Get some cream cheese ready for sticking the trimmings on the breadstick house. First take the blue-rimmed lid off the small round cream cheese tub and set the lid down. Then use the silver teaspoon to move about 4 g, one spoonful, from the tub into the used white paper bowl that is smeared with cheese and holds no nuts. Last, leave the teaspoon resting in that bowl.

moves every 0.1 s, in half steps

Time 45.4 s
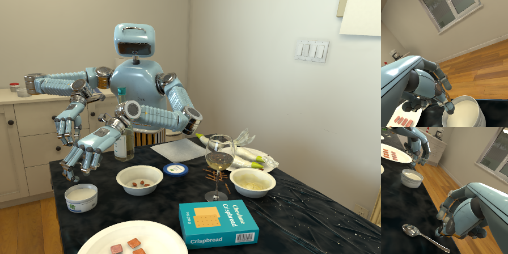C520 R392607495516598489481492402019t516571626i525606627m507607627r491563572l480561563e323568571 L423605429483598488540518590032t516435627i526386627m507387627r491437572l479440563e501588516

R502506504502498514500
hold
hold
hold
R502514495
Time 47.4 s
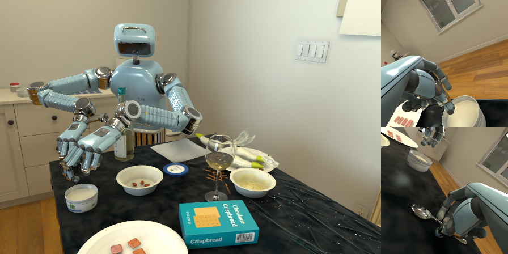C520 R392626491510599490483491402017t516572627i525606627m507605627r491563572l480561563e326579567 L423605430483598488540518590032t516435627i526386627m507387627r491437572l479440563e501589516

R498502501i500495500m500495500
Rt500500499i500495500m500495500
Ri500495500m500495500
Ri500495500m500495500
Rt500503500i500495500m500495500
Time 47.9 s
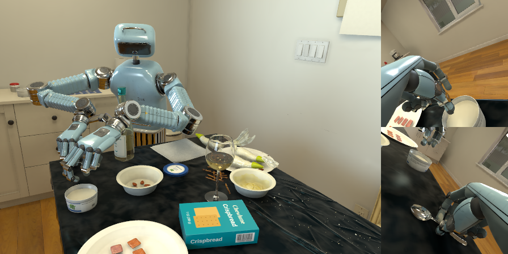C520 R392626491510599490483491402005t516575626i525597627m507597627r491563572l480561563e326579567 L423605430483598489540518590032t516435627i526386627m507387627r491437572l479440563e501589516

Rt500505500i500496500m501500500
Rt500502500i500500499m500500499r500500499
Rt501502498m500499499r500500496l500500497
Ri499500499l501500496
Rt500504499i499496500m500496500r500500496
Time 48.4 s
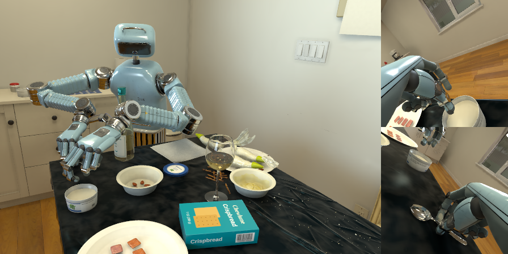C520 R392626491510599490483492402003t516577626i526597627m507597627r491563569l479561560e326579567 L423605429483598489540518590032t516435627i526386627m507387627r491437572l479440563e501589516

Rr500500496l501500497
R501496502
R501492502r499500496l500500497
R500484500
R500480500
